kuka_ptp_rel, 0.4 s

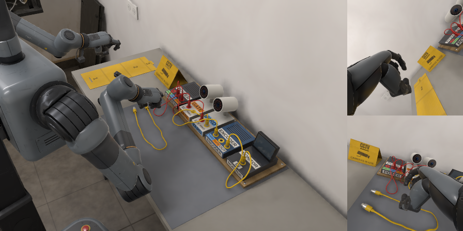R joints 15 23 -54 120 -16 -90 92, 495 -25 95, 23 25 -94, 89 -45 10, 13, tips 17 26 108, 26 66 109, 6 44 75, -13 40 67. L joints 42 103 -77 130 -28 -35 105, 545 282 196, 56 14 -82, -80 34 -49, 12, tips 18 -26 107, 26 -66 109, 6 -44 75, -13 -41 66. Torso joints 726. Base. Camera -178 -808 927, 54 53 -65, 70 -71 1

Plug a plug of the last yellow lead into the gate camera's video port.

R: PTP_REL {A1 3.23, A2 -9.56, A3 -6.46, A4 -10.96, A5 0.48, A6 -1.59, A7 15.09}
R: GRIP(12.8)
L: PTP_REL {A1 0.10, A2 -0.11, A3 0.00, A4 0.02, A5 0.29, A6 -0.06, A7 -0.30}
